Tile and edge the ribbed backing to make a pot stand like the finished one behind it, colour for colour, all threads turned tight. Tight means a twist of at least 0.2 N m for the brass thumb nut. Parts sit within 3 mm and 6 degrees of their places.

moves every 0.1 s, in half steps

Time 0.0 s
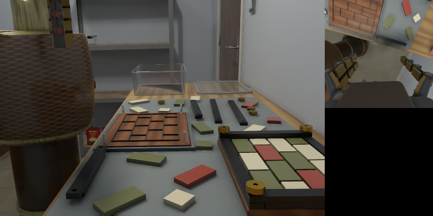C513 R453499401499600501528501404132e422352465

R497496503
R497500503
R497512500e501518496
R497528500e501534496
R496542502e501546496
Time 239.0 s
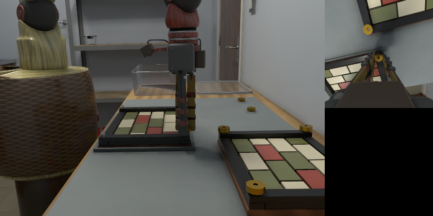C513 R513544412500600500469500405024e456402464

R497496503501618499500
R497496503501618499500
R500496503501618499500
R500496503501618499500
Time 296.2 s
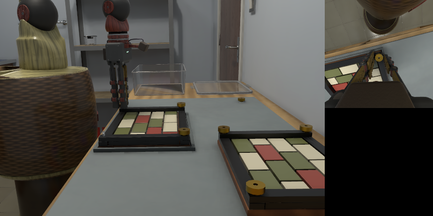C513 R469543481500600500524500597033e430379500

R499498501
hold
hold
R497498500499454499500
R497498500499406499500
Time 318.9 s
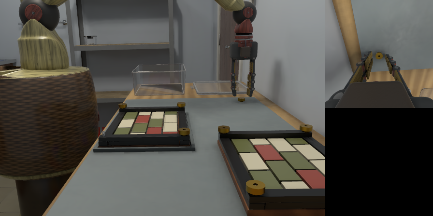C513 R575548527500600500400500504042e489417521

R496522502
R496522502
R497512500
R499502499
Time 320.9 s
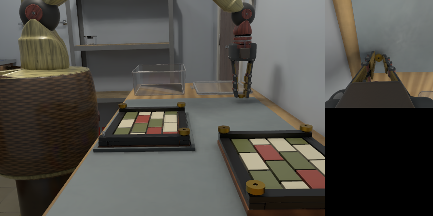C513 R574547525500600500400500502024e488417520

R446442446500494500500
R430450429500494500500
R421462420500492503500
R418474418500492503500
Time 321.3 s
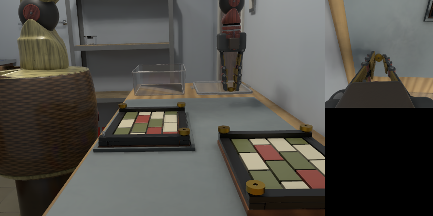C513 R560539511501600501400501497024e478404514

R421476418499494501500
R418482418499494501500
R417482416499492501500
R415484418499492501500
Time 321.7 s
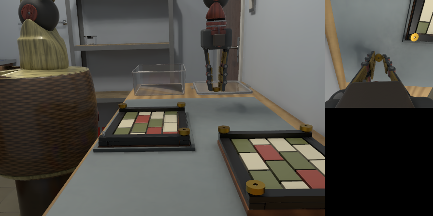C513 R543536493501600501400501492024e467395505

R417484416499492501500
R417488416499494501500
R417490416499494501500
R417492416497492503500
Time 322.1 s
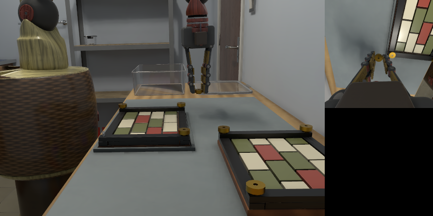C513 R529534478501600501401501488024e457389498

R417492416497492503500
R417494416499492501500
R417494416497494500500
R417494416497494500500
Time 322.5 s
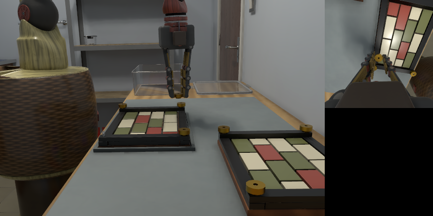C513 R510533459501600500402501482024e448386491

R417496416499492501500
R417498416499492501500
R417500416497492503500
R417500416497494503500
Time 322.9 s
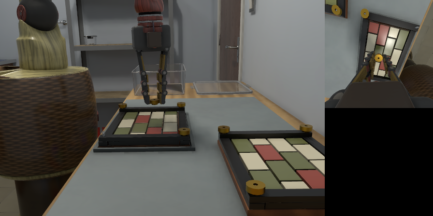C513 R494533442501600501403501477024e440384484

R417500416499494501500
R415502415499494501500
R417504416497492500500
R420510419499492501500
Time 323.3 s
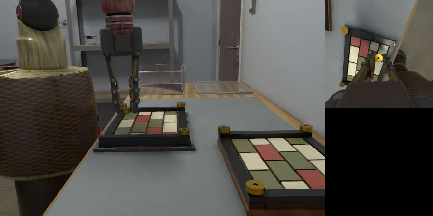C513 R477535425501600501404501472024e433385476

R427514426497494503500
R444518442497496503500
R465520464
R484516485497498500500
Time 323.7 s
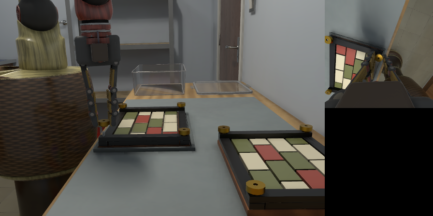C513 R467539414500600500405500470024e430387469

R494510497
R499504501
hold
hold
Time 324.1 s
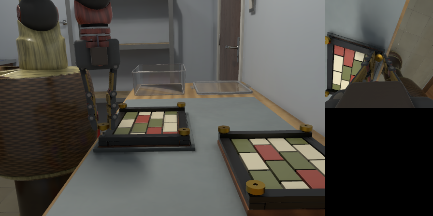C513 R467540414500600500405500469024e430388468

R497498500
hold
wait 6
R499500501
R499502501
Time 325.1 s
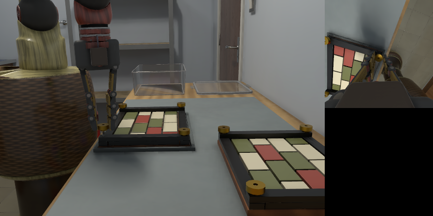C513 R467541414500600500405500469024e430388467

R497506500
R497506500
hold
hold
